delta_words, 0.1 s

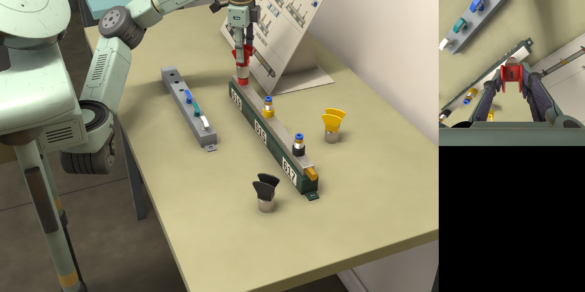R 28 751 1399, 0 100 0, 33 0 95, 33. Base. Camera 921, -3 61 79, 100 5 0

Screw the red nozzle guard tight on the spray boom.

R near 1 open 15
